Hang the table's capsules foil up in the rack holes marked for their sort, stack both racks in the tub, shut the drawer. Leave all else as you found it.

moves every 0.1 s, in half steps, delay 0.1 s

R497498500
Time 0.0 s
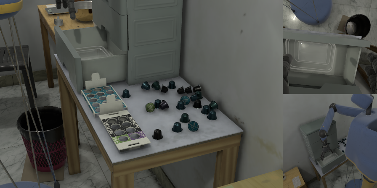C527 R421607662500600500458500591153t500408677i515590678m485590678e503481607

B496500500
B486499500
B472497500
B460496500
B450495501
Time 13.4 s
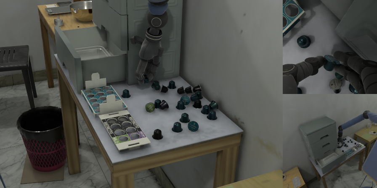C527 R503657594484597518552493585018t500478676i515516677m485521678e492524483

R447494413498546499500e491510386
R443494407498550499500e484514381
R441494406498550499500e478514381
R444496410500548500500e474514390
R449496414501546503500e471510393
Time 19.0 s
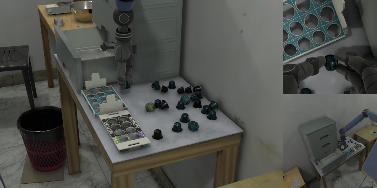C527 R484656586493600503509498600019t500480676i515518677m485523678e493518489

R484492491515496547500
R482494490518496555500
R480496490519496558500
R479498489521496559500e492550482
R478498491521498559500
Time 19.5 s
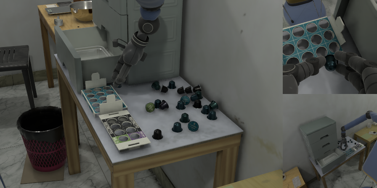C527 R478654584446582517509485599019t500480676i515518677m485523678e491529478

R476500490521498559500
R476504490521498559500
R476504490521498559500
R476504490521498554500
R479504493519498549500
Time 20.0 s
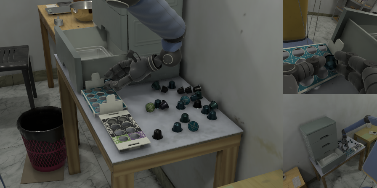C527 R472654581412539528518473594019t500480676i515518677m485523678e489544487

R483506495511498535500
R489508500507500520500
R492510499
R494510500
R496506500
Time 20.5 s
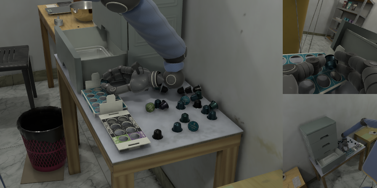C527 R470656581407521530523470593018t500480676i515518677m485523678e487549499

hold
hold
hold
R499506497t500502499m500497499
R502514494t500501500m500499500
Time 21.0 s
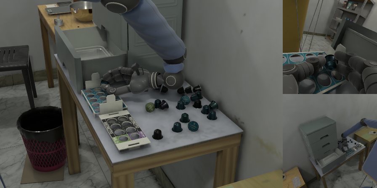C527 R470657580407521530523470593019t500480676i515518677m485523678e487549500

R504510495t500498500i500502500m500502500
R503502499t500497500i500503500m500503500
Rt500496500i500505500m500504500
R497494501t500491500i500509501m500507500
R496490498t500486500i500513501m500511500
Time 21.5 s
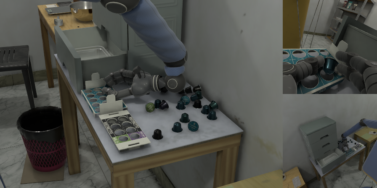C527 R471659580407521530523470593029t500475677i515523677m485528678e487549502

R496484498i500512501m500508500
R497478501
R498472504
R504472506495500496500
R514476508488502488500
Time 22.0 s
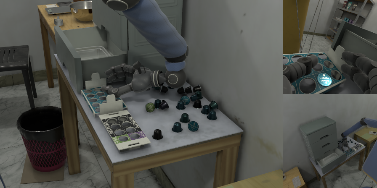C527 R472653580407523530523471593050t500463676i515535678m485535678e488546499

R530484517477508477500
R546492525466512467500
R555496529460516462500e507476473
R560496533459520457500e509470478
R560498533462524456500e507472479
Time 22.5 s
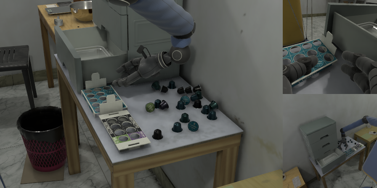C527 R486653587423558527529494595050t500463676i515535678m485535678e490540489

R561498536465526455500
R562498534467528454500
R560500533470532453500
R558502533472534454500
R558502533476534453500e505476526
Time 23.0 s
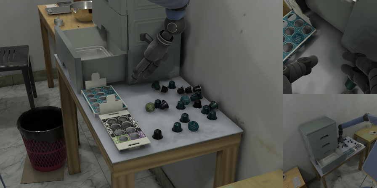C527 R504654596462590520556505583050t500463676i515535678m485535678e491533489

R552504530480532455500
R543504527484528461500
R529508519492518473500
R512512507495508485500
R502514501
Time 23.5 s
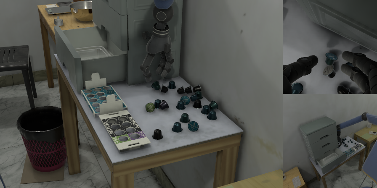C527 R516657601493599513573496569050t500463676i515535678m485536678e491530495

R497512501499502497500
hold
R496500500
hold
hold
R497516503500496500500t500508500i500492500m500491500
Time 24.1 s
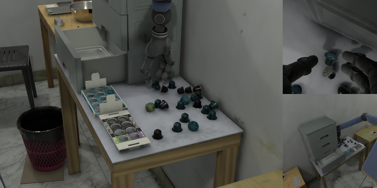C527 R516659601494599512573496568050t500463676i515535678m485536678e491531495

R497534503500494500500t500512500i500488500m500487500
R497536503500494500500t500512500i500488500m500487500e495520517
R497526501i500493500m500493500
R496512500t500503499i500497499m500497499
Rt500503500i500497500m500496500
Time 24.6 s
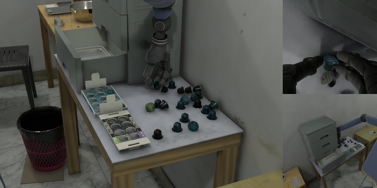C527 R516667602493599512570496571025t500476676i515523678m485523678e490535498

Rt500502500i500499500m500498500
R499494502t500504499i500497500m500496499
R500480500i500498499m500496498
R499466497t500505498i500497499m500495498
R495454491t500504499
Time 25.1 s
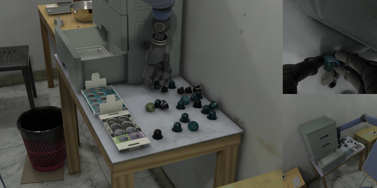C527 R516665601493599512570496571021t500478676i515520677m485521678e491533497

R485454483500502500500m500495499
R466468462500506500500e505484457
R444486442498510499500e502494434
R430494428498512499500e499502419
R423496420499512502500e494506409
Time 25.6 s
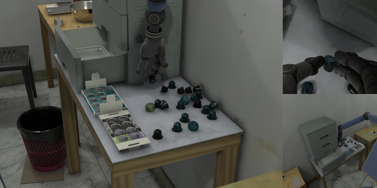C527 R507657591495599512574495567020t500478676i515519677m485522678e492529480

R422496418499512502500e492504410
R422496418497514501500
R422496418497514501500
R422496418499512502500e482506417
R424496421499512502500e481504421
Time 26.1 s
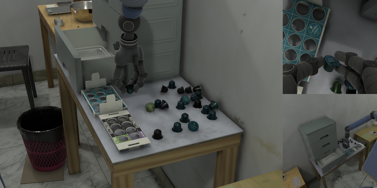C527 R486656568497599512582495557020t500478676i515519677m485522678e488530456

R430496428499512502500e481504431
R450500449499508502500
R471502471497504501500
R486504488497502501500
R494504498
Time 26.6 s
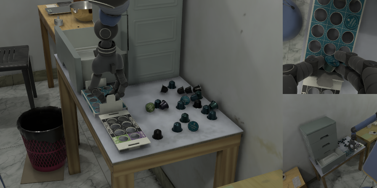C527 R472657553498599512586496550020t500478676i515518677m485522678e485531444

R499502502
hold
hold
hold
R497502503t500502500m500497499
R496506505t500501500m500499500
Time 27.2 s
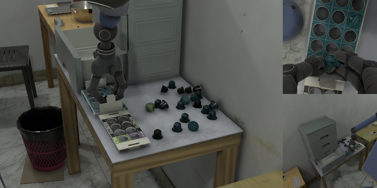C527 R472658553497599512587496550020t500478676i515518677m485522678e485532444

Rt500498500i500502500m500502500
Rt500497500i500503500m500503500
R497496501t500496500i500505500m500504500
R497490501t500492500i500509501m500508500
R497480501t500488500i500513501m500511500
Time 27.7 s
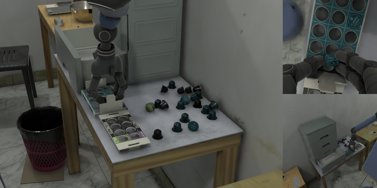C527 R472659554497599512587496550027t500474677i515522677m485525679e485532445

R499472502500498500500i500511501
R509472510501492498500i500508500
R523480523499482497500i500504500m500502499e510480524
R546492541495466496500
R566500560496450494500
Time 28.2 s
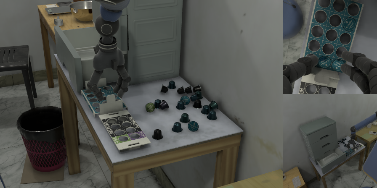C527 R476653557497599511581495559050t500463677i515535678m485535678e487527451

R577504569496442494500
R582504569495440491500e519482590
R582502569495440491500e517476596
R581500570496440494500e512480596
R582502569496438494500e508488601
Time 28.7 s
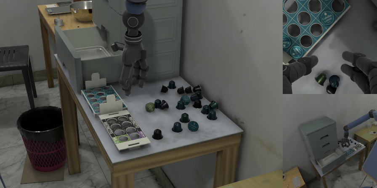C527 R499655576498600506537496593050t500463677i515535678m485535678e492523476

R585502568494438493500e503486603
R578502563496444494500e501488607
R568502556495450496500e495494595
R547504539497466497500e493496569
R522510520499482497500e495506539
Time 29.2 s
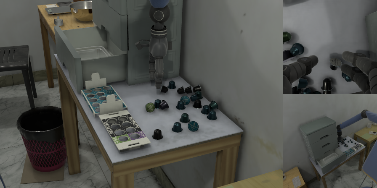C527 R521656593499600500484500599050t500463677i515535678m485535678e492519502

R508510508
R499510502
R496506500501500498500
hold
hold
